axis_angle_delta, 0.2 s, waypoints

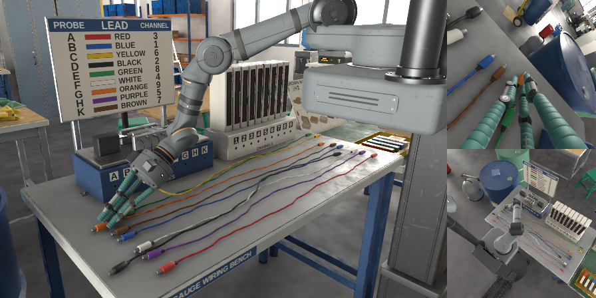R 504 452 21, 2 81 -59, 1 59 81, 18. Base. Camera -257 768 480, 69 -65 -33, -69 -73 0

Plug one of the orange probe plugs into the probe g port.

position: 0.0 0.1 1.3; rotation: -0.94 0.10 0.31 0.1; gripper: 0.0
